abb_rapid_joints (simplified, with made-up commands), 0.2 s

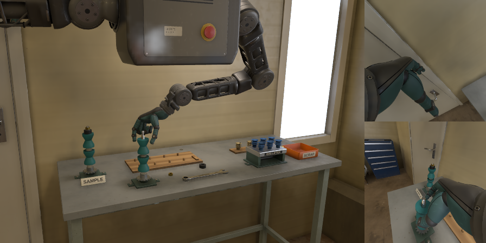R joints 35 44 -94 128 19 -38 61, 203 43 176, -35 35 -87, 71 70 0, 39, tips 15 10 124, 15 83 125, 6 45 70, -10 40 62. L joints 19 85 14 115 83 -88 24, 456 444 598, 0 0 -100, -100 0 0, 96, tips 15 12 123, 21 -106 124, 4 -106 125, -13 -107 122. Torso joints 564. Base. Camera -863 361 509, 89 -40 -23, -41 -91 1
T_ROB_R: MoveAbsJ [34.9,44.3,-94.2,127.7,19.3,-37.9,61.3], v10, fine, tool0;
T_ROB_R: g_MoveTo 38.8;
T_ROB_R: Set_thumb [15.1,10.0,124.3];
T_ROB_R: Set_index [15.2,83.1,125.1];
T_ROB_R: Set_middle [6.3,44.6,69.5];
T_ROB_R: Set_ring [-9.9,39.6,62.2];
T_ROB_L: MoveAbsJ [18.8,84.5,13.7,115.1,83.3,-88.1,23.7], v10, fine, tool0;
T_ROB_L: g_MoveTo 96.0;
T_ROB_L: Set_thumb [15.0,12.0,123.1];
T_ROB_L: Set_index [21.1,-105.6,124.2];
T_ROB_L: Set_middle [4.0,-106.2,125.3];
T_ROB_L: Set_ring [-12.6,-106.9,121.5];
Set_torso [564.0];
Set_base [0.0,0.0,0.0];

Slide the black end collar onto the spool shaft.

T_ROB_R: g_MoveTo 38.5;
T_ROB_R: Set_thumb [15.2,9.1,124.3];
T_ROB_R: Set_index [15.1,84.0,125.0];
T_ROB_R: Set_middle [6.3,43.5,73.2];
T_ROB_R: Set_ring [-9.9,40.5,66.1];
Set_base [0.0,0.1,0.0];
